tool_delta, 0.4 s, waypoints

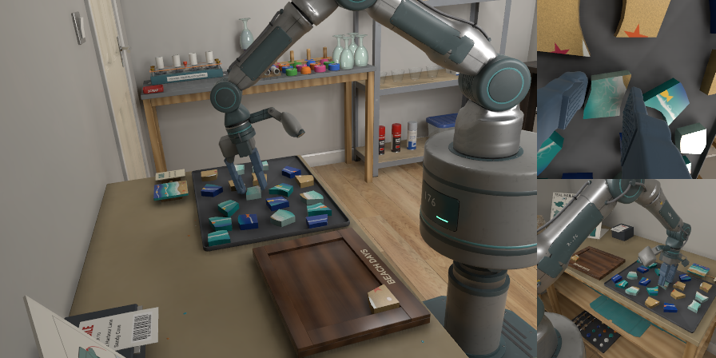R -60 483 1075, 24 97 -1, 97 -24 -2, 40. Base. Camera 515, -3 40 92, 100 8 0

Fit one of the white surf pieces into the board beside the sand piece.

R500499505500500500491 B501501500
